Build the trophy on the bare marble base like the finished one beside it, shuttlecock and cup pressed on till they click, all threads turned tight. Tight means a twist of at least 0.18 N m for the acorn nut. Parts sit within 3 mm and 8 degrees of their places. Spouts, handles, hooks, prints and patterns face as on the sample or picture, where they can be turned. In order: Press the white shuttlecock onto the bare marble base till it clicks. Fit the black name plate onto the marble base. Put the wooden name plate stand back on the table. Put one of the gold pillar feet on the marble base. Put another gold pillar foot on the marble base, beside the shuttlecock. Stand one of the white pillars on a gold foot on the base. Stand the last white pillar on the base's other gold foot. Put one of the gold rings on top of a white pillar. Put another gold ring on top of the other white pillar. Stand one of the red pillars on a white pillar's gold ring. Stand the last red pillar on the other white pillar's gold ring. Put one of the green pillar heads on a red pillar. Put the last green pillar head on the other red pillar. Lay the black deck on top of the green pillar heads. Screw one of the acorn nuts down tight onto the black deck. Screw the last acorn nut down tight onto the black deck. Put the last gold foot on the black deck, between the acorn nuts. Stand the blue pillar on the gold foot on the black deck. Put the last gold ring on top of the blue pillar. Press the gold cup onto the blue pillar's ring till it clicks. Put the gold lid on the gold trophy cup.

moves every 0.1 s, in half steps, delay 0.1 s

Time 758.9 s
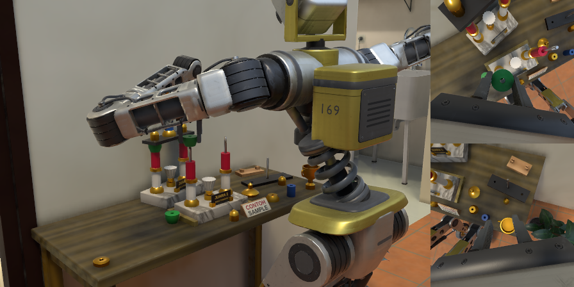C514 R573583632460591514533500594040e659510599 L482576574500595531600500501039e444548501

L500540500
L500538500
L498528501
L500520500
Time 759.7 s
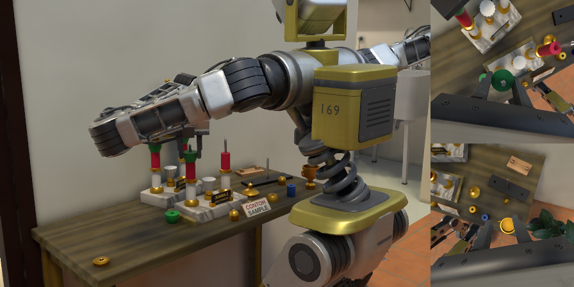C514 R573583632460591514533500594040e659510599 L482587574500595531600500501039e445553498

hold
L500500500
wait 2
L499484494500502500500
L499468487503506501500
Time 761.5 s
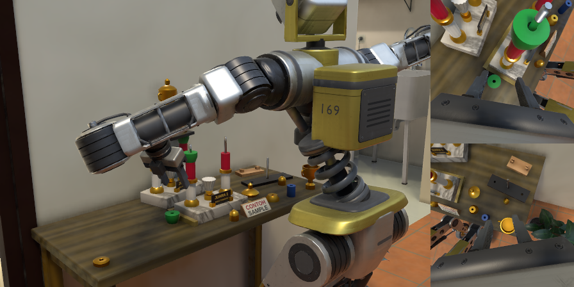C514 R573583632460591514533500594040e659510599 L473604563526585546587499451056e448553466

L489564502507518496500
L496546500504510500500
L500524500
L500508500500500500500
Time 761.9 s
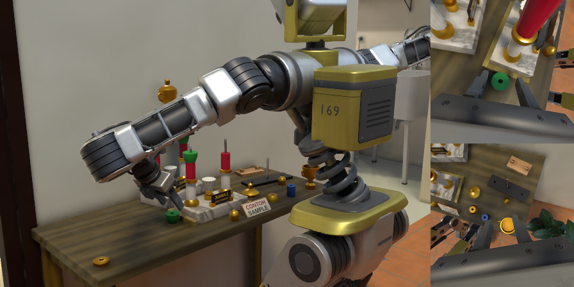C514 R573583632460591514533500594040e659510599 L469620563538580547578500437056e449558468

hold
hold
L500510500
L500520500
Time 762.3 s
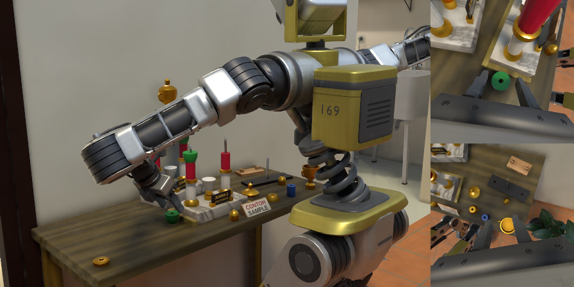C514 R573583632460591514533500594040e659510599 L469621563538580547578500437056e449558468

L500526500
L500524500
L500520500
L500514500
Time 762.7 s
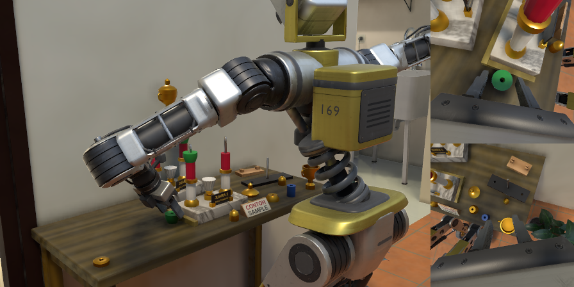C514 R573583632460591514533500594040e659510599 L469626563538580547578500437056e450560469

L500508500
hold
hold
L500500500500500500460
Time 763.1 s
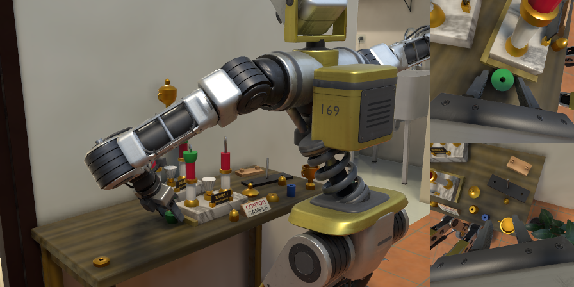C514 R573583632460591514533500594040e659510599 L469628563538580547578500437056e450561469

L500500500500500500460
L500500500500500500460
L500500500500500500490
L500500500500500500490
L500500500500500500490
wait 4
L505482497
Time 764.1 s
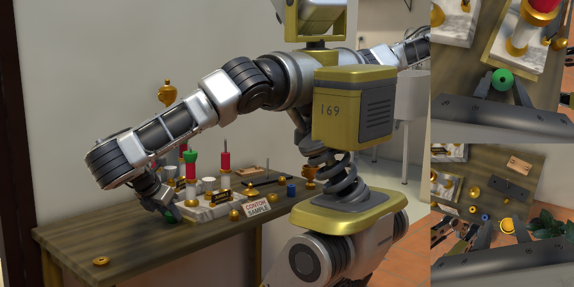C514 R573583632460591514533500594040e659510599 L470628563538580547578500437040e450561469

L512464493
L525454487
L543452483
L564448478
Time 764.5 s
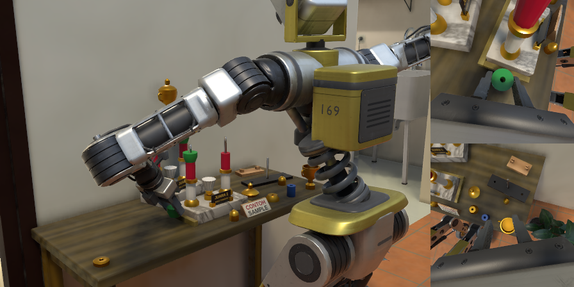C514 R573583632460591514533500594040e659510599 L471623562538580547578500437040e450558466

L578442478
L585434490
L583428506
L574424525
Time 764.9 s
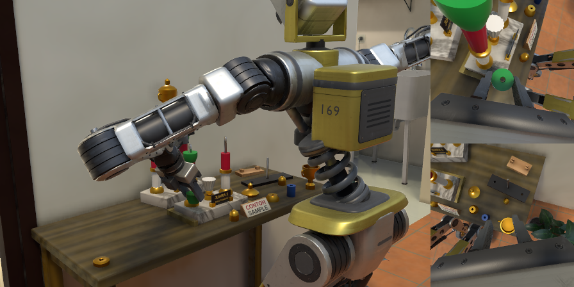C514 R573583632460591514533500594040e659510599 L485611558537580547578500437040e449555463

L562420544
L550418559e485512595
L540420569e486502609
L530422576
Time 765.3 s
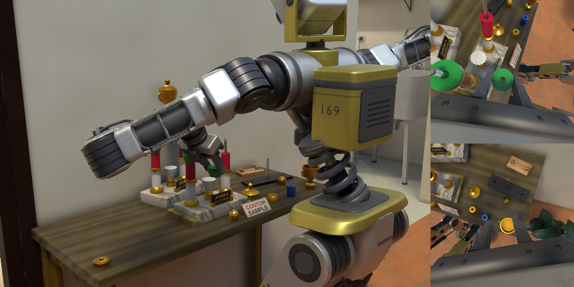C514 R573583632460591514533500594040e659510599 L500594564538580547578500437040e447558477

L523424580
L516430584
L511438584
L508454575
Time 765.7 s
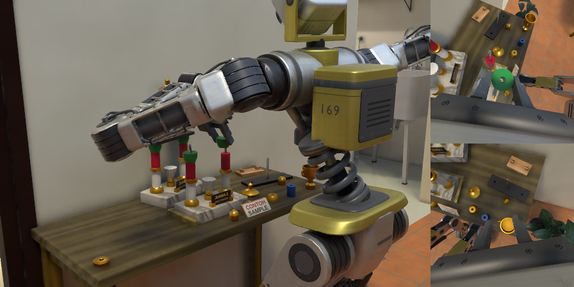C514 R573583632460591514533500594040e659510599 L507576583538580546578500437040e447555501

L504474561
L502498541
L501514521
L500514507
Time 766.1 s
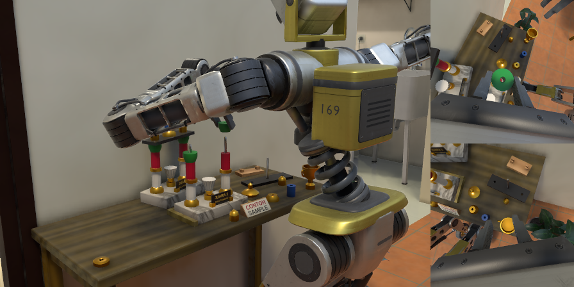C514 R573583632460591514533500594040e659510599 L508570595538580546578500437040e450552515

hold
L500502500
hold
hold
L500506500
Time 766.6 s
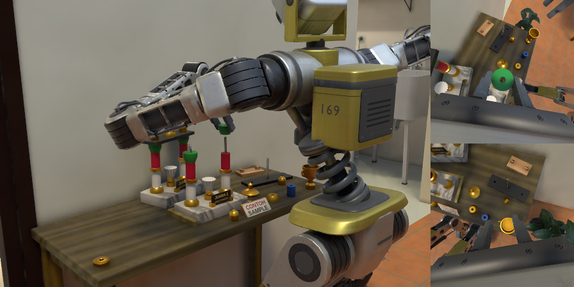C514 R573583632460591514533500594040e659510599 L508572597538580547578500437040e450553515

L500512500
L499514498
L499514498
L500516500
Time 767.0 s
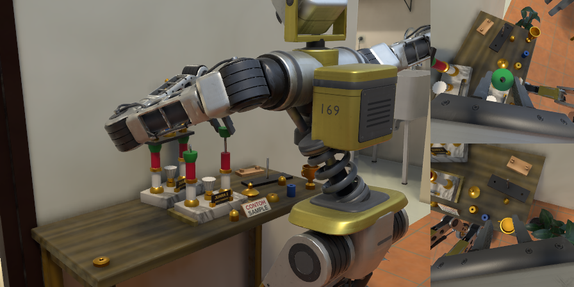C514 R573583632460591514533500594040e659510599 L508574597538580547578500437040e450554514

L500522500
L500532500
L500540500
L500538500
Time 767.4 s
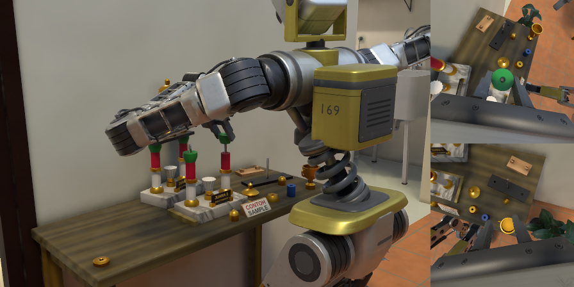C514 R573583632460591514533500594040e659510599 L508579597538580547578500437040e451556513

L500530500
L498520501
L500514500
L500510500
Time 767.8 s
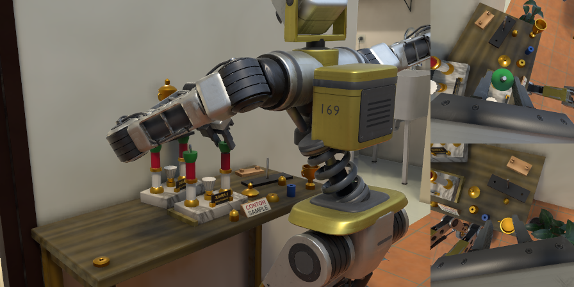C514 R573583632460591514533500594040e659510599 L508586597538580547578500437040e452560511

L500506500500502500513
hold
L500502500500500500500
hold
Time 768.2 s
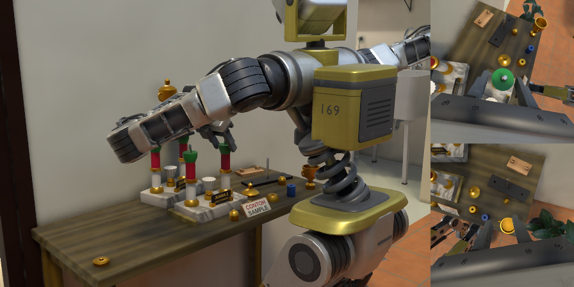C514 R573583632460591514533500594040e659510599 L508587597538580546577500436053e452560511

hold
hold
R486504511499496498500 L493484492500498500500
R471510522500492496500 L485468483500494500500
R458518528498484492500 L465458470498488501500
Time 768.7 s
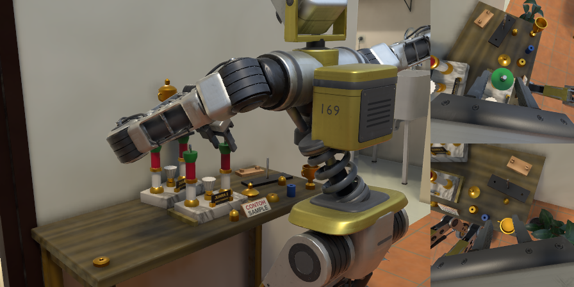C514 R573583632460591514533500594040e658511601 L508587597538580546577500437053e451560510

R454526528497476488500 L449456454495482503500
R451532527498470485500 L432460443493474504500
R451536527500466484500 L425466438493470504500
R450538526500466484500 L418476435493470504500
